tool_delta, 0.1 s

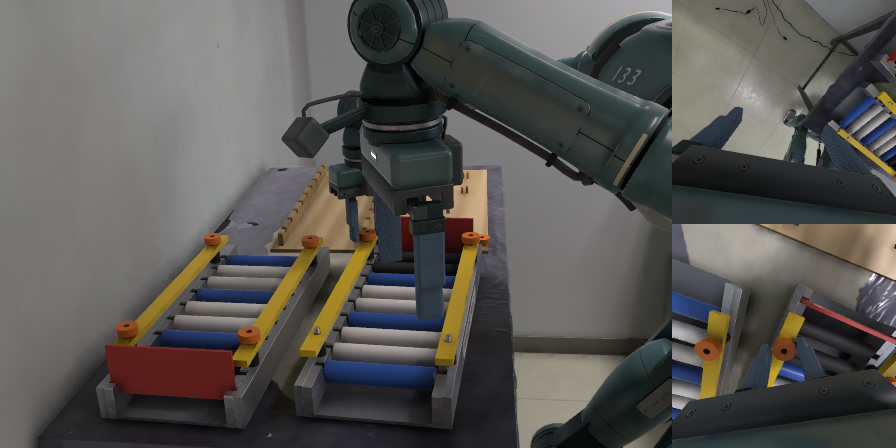R 23 492 1288, 0 100 0, 93 0 37, 36. L 44 281 630, 1 100 0, -19 0 98, 110. Base. Camera 590, -2 35 94, 100 6 0

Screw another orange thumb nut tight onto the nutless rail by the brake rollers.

R499501500500500445500 L500500500
